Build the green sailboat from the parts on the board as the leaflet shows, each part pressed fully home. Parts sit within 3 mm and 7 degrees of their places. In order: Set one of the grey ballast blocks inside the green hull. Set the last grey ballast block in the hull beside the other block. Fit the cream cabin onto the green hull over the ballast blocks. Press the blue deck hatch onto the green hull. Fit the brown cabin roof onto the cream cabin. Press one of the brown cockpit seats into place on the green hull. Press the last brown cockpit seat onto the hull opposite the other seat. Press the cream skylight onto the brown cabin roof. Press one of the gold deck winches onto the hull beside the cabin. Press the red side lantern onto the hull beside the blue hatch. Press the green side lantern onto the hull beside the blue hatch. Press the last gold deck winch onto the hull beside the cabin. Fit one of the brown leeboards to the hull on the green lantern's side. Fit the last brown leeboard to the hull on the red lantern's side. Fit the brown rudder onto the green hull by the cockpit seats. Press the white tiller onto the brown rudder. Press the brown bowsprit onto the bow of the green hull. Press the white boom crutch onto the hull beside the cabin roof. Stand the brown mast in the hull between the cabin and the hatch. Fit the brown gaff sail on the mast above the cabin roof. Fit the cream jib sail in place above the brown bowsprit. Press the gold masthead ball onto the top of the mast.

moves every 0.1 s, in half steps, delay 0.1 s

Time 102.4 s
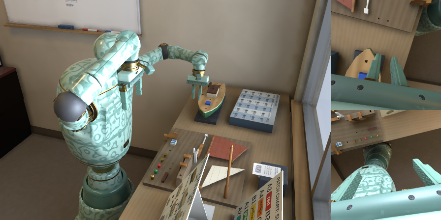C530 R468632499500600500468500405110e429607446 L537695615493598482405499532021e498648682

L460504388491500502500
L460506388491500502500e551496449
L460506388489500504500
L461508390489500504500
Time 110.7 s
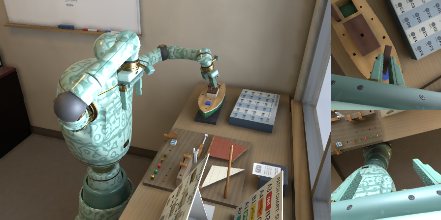C530 R468632499500600500468500405110e429608446 L569691654535591521552500414013e493651687

L533508580502462500500
L534510583500462500500
L535514581500462498500
L533518580502462498500
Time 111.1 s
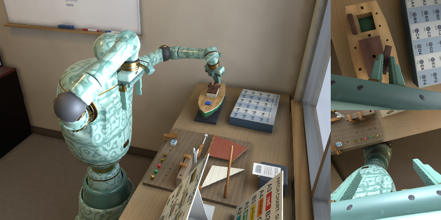C530 R468632499500600500468500405110e429608446 L577693671528591530573501432013e496651684

L531520576502464498500
L531522570502466498500
L526526562502470498500
L522530553502476500500
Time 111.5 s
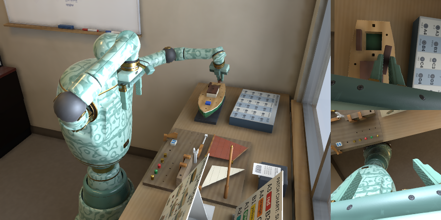C530 R468632499500600500468500405110e429608446 L584697687519591537589501454013e502652679

L518534540500482500500
L515534528500486498500
L509528516502492498500
L505522507
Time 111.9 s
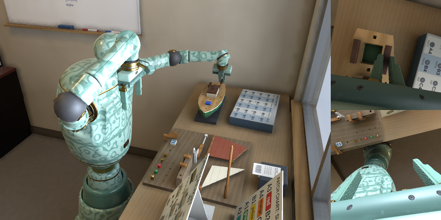C530 R468632499500600500468500405110e429608446 L588705697513591540595501468013e508655672

hold
hold
hold
hold
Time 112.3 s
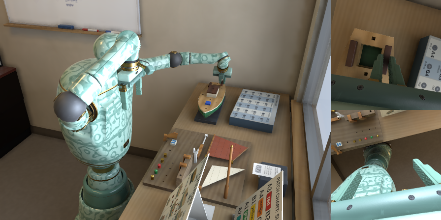C530 R468632499500600500468500405110e429607446 L588707697512590541595501468013e508656672

hold
L498500498
L500504498498498498500
L501508496496498497500
L501510496496500497500
L501510496
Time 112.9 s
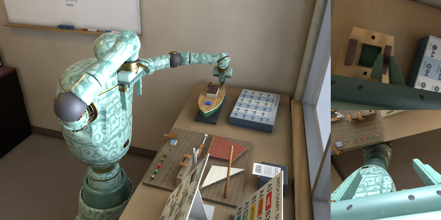C530 R468632499500600500468500405110e429607446 L589708697513591540595500469013e508656672

L500510498
L500510500
L498510500
L500510500
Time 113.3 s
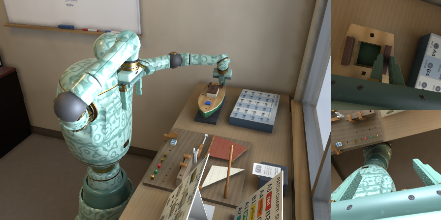C530 R468632499500600500468500405110e429607446 L589711696514591539595499469013e508658672

L500510500
hold
hold
hold
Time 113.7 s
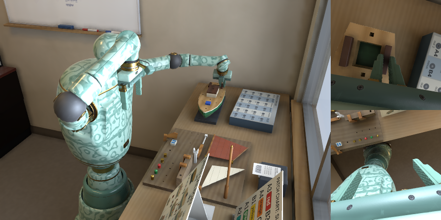C530 R468632499500600500468500405110e429608446 L589713696514591539595499469013e508658672

L500506500
L500510500
L498516500
L500520500498500502500
L500522500
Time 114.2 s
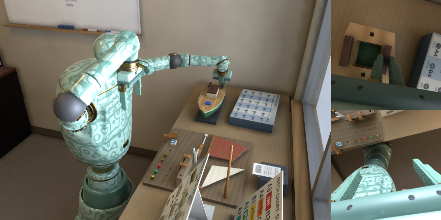C530 R468632499500600500468501405110e429607446 L589713696515591540595498469013e508659672

L498518500
L498508500
L498498500
L498496500
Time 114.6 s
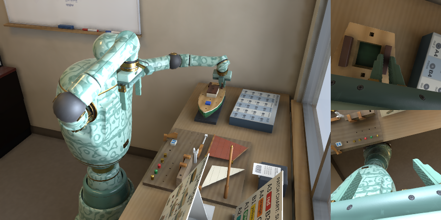C530 R468632499500600500468500405110e429608446 L589713696514591540595499469013e508658672

hold
hold
L498496500498500500510
L498496500498500500508
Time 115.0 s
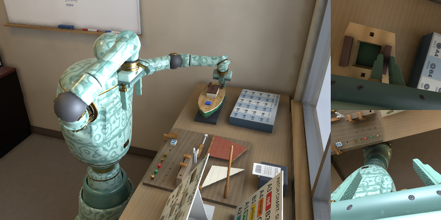C530 R468632499500600500468500405110e429608446 L589713696513591539595499469013e508658672

hold
hold
hold
hold
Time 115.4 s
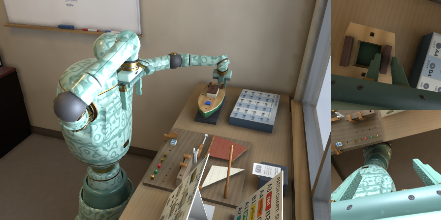C530 R468632499500600500468500405110e429607446 L589713696514591538595499469023e508658672

hold
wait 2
L499488494
L497476487
L488462477500504500500
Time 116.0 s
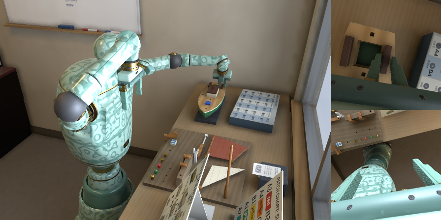C530 R468632499500600500468500405110e429608446 L589712696514591538595499469021e508658672

L481454465498508502500
L470454447495516503500
L460460428493522503500
L448468414493528505500
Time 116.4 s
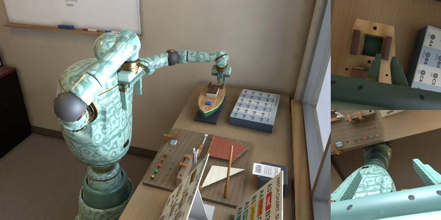C530 R468632499500600500468500405110e429607446 L585703689515592536593499463021e504654677

L444472407493532505529
L442478404493534507500
L442482402491534506500
L440486402491534506500
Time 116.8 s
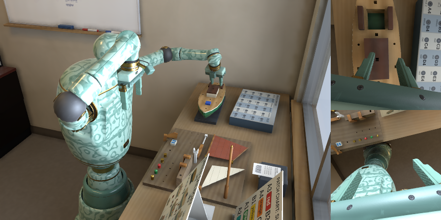C530 R468632499500600500468500405110e429607446 L572696668520594527581499441050e495652685

L440490404492534509500
L438494402492536509500
L439496400492536509500
L437498399494536509500
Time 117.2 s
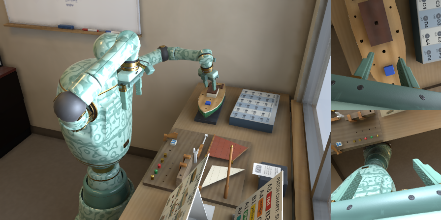C530 R468632499500600500468500405110e429607446 L560695648522596517564499423050e493652686

L438500402494536511500e514492491
L438504404494536511500
L438504402494536511500
L436508401496536511500
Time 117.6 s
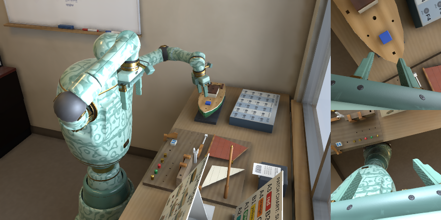C530 R468632499500600500468500405110e429607446 L547695628519598509542500409050e497651683

L436510401496536511500
L436516403496538509500
L436518403498538510500
L438522406498536512500
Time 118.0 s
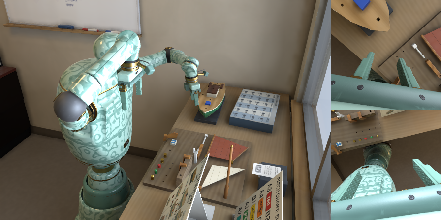C530 R468632499500600500468500405110e429607446 L533697609514599503518500402050e506652675

L438526406498536512500
L439532408498534510500
L439538410500534510500e550518425
L442546415500532510500
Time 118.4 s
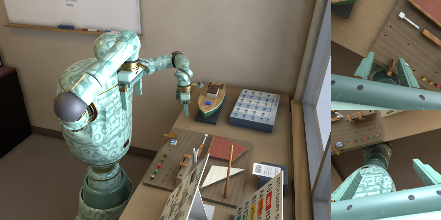C530 R468632499500600500468500405110e429607446 L520703589507600500492500400050e517656660

L448554424500530508500
L456562436500526508500
L467562452501518506500
L476560467499512504500
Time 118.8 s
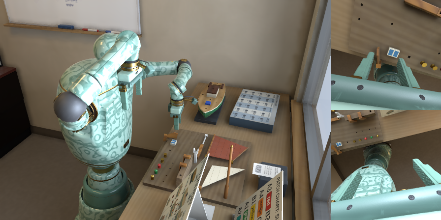C530 R468632499500600500468500405110e429608446 L511713576501600500474501403050e522661648

L486554481500508502500
L492542490
L496530497500502500500
L498516500
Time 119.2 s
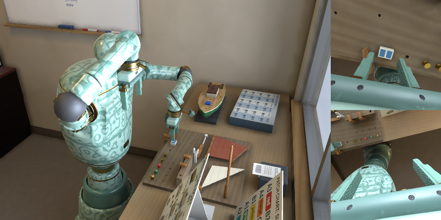C530 R468632499500600500468500405110e429608446 L507725571499600501468500405050e523668642

hold
hold
hold
L500510502
L497522504498502502500
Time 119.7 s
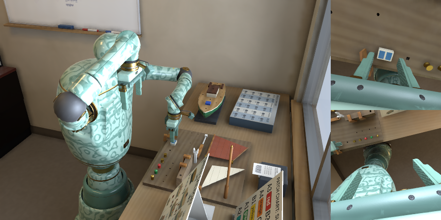C530 R468632499500600500468500405110e429608446 L507726571499600501468500405050e522669643

L497530504
L498528502
L498522500
L500516500
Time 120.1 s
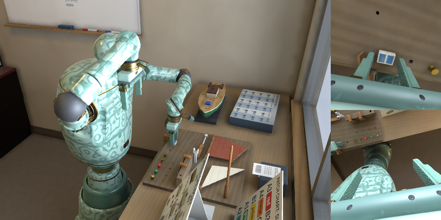C530 R468632499500600500468500405110e429608446 L507732572498600500467499406050e521672643

L500508500
hold
hold
L500498500500500500460
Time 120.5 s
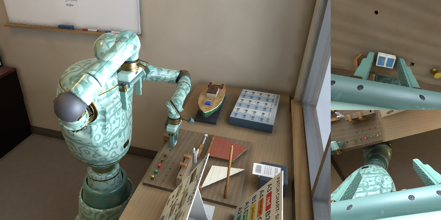C530 R468632499500600500468500405110e429608446 L507734571499600500467499406050e521673643

L500498500500500500460
L500500502500500500460
L498500500500500500490
L498500500500500500490
L498500500500500500490
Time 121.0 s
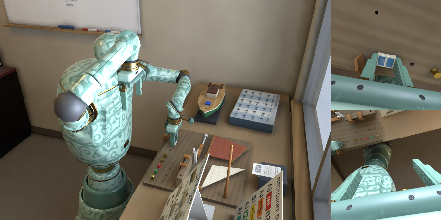C530 R468632499500600500468500405110e429608446 L507734571499600500467499406035e521673643

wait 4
L500490500
L500478502
L501464506
L505454513
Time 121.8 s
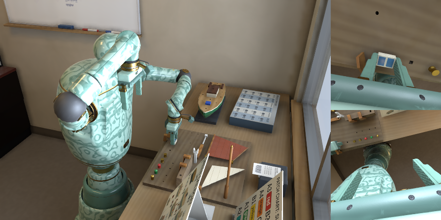C530 R468632499500600500468500405110e429608446 L507731572498600500467499406035e521672644

L519446528
L529446547
L539448567
L547452579500498500500
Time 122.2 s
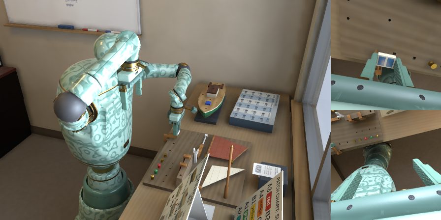C530 R468632499500600500468501405110e429608446 L511720579499600499467499406035e520665650

L550458586
L551460588
L553466588
L555468591
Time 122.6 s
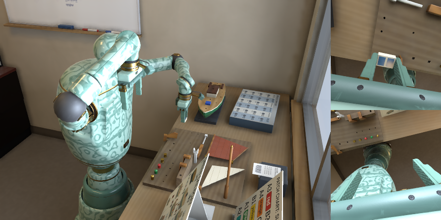C530 R468632499500600500468501405110e429608446 L524711599499600499468499405035e509656671

L555470593
L553472592
L553474590
L555476591
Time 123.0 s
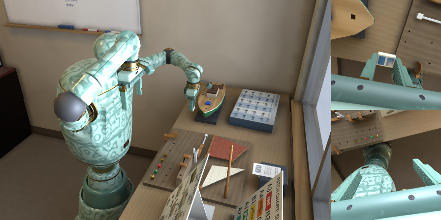C530 R468632499500600500468501405110e429608446 L536705618499600499468499405035e499653681

L556478593
L555480593
L555482593500498498500
L556482593
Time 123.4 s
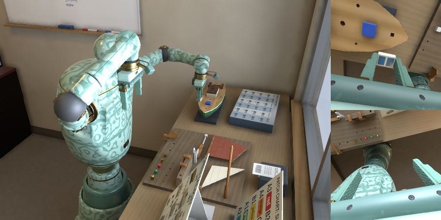C530 R468632499500600500468501405110e429608446 L546701635499600499468498405035e494652685

L556484593
L555488591
L554492587
L549492581
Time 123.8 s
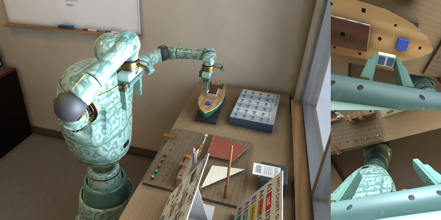C530 R468632499500600500468500405110e429608446 L558698654499600498468498405035e493651687

L544496572
L539500561e515490489
L533504550
L525506538
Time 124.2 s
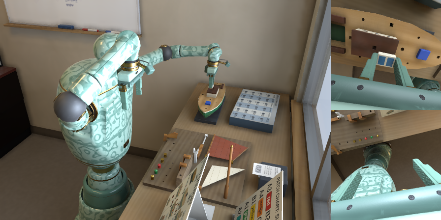C530 R468632499500600500468500405110e429608446 L567698668499600499468498405035e495650684

L517512526
L511512517
hold
hold
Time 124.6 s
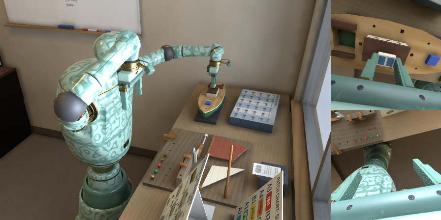C530 R468632499500600500468500405110e429608446 L570700673499600499468499405035e498650683

hold
L500500500
hold
hold
L500502498502500502500
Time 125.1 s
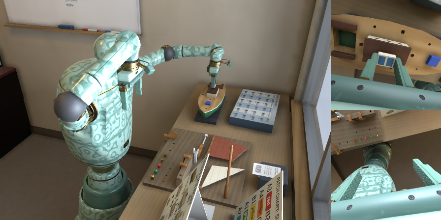C530 R468632499500600500468500405110e429608446 L571700673500600499468499405035e498650682

L500506498
L500508500
L500508502
L498510500
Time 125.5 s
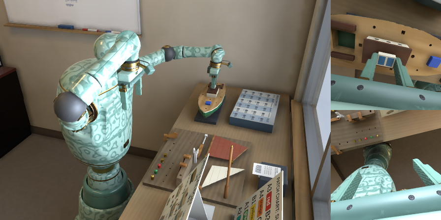C530 R468632499500600500468500405110e429608446 L571702673498600500468500405035e499650682

L498510500
L500512500
L500512500
hold
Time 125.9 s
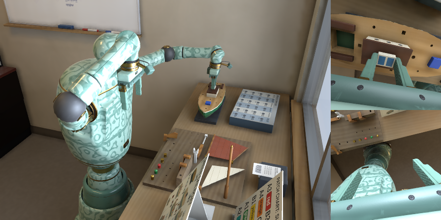C530 R468632499500600500468501405110e429608446 L571703673499600500469500405035e499651682

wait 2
L500512500
L500518500
L500522502
L500524502500500500500
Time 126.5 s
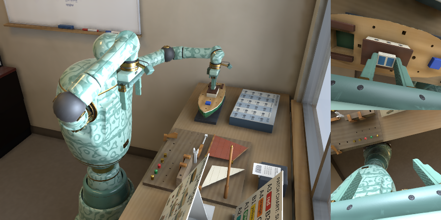C530 R468632499500600500468501405110e429608446 L571704673499600500468500405035e499651682

hold
hold
L500508500
L500498500
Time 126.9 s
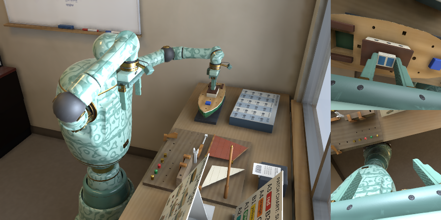C530 R468632499500600500468501405110e429608446 L571704673499600500469500405035e498651682

hold
L500496500
hold
hold
L500498500
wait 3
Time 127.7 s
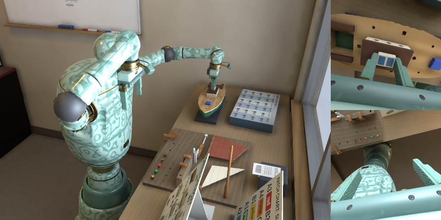C530 R468632499500600500468500405110e429607446 L571704673499600500469500405035e498651682

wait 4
L500500500500500500510
L500500500500500500508
hold
L498498500
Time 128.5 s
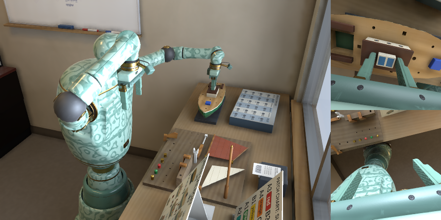C530 R468632499500600500468500405110e429608446 L571704673499600500468500405043e499651682

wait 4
L498486500
L497472495
L486468477500502500500
L475472454500506500500
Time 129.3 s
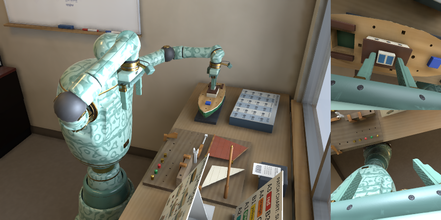C530 R468632499500600500468500405110e429608446 L570701672499600500468500405043e498650683

L463480431500508500500
L454486417498510500487
L446490403498510500500
L443492401500510502500
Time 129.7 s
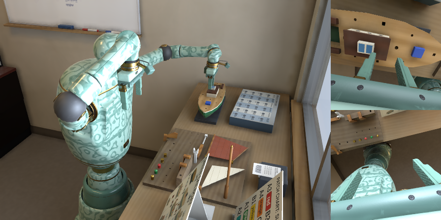C530 R468632499500600500468500405110e429608446 L562697658500600500463500407030e494650685

L443496399500512502500
L446498397498512502500
L444502397498512502500
L445502399500510502500
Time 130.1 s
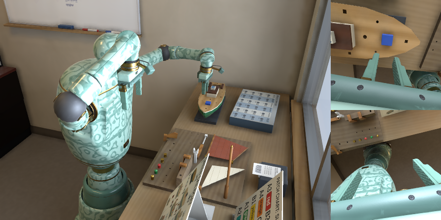C530 R468632499500600500468500405110e429608446 L552696640499600500456500410030e495650685

L443504399500510502500
L444506397498512502500
L445506399498512500500e541494461
L444508397498512500500e546496452
